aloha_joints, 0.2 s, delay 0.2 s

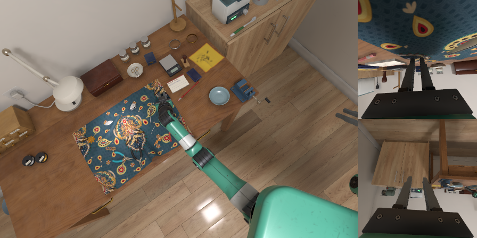R joints 1 46 103 -141 108 155, 509 -63 856, 49 59 -64, -78 63 0, 29. L joints 64 51 63 -157 65 154, 366 755 765, 63 49 -60, -62 79 0, 13. Torso joints 95. Base. Camera 18 420 1697, 25 20 -95, 37 -93 -10
[1.116, 0.886, 1.102, -2.747, 1.141, 2.687, 0.16, 0.022, 0.810, 1.796, -2.452, 1.885, 2.701, 0.36, 0.095, 0.000, 0.000, 0.000]

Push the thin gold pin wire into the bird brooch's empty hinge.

[1.110, 0.930, 1.003, -2.746, 1.091, 2.670, 0.16, 0.022, 0.811, 1.796, -2.452, 1.886, 2.701, 0.36, 0.095, 0.000, 0.000, 0.000]
